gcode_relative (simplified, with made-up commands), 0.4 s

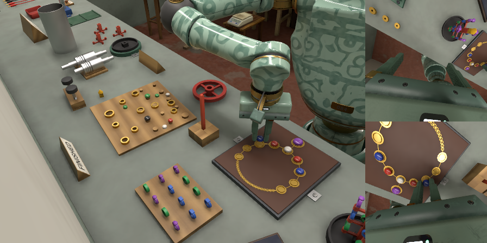R 415 -138 909, 0 -1 -100, 42 -91 1, 17. L 457 242 1087, 0 0 -100, 0 -100 0, 110. Base. Camera 944 49 1450, -58 -47 -66, -57 82 -8

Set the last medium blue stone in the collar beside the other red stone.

T1 G91 G1 X-0.7 Y0.0 Z-5.9 A0.0 B0.0 C0.0 S9.9
